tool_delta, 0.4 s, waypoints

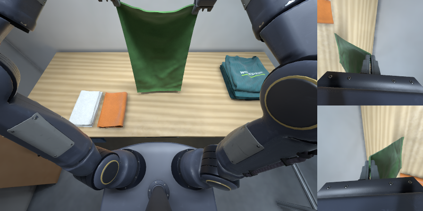R 127 195 497, 0 81 59, 0 59 -81, 3. L -140 172 496, 0 81 59, 0 -59 81, 3. Base. Head 0 60. Camera 1495, 0 87 50, 100 0 0

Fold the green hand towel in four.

R501505501500500500497 L499496501501500500497 B500500500
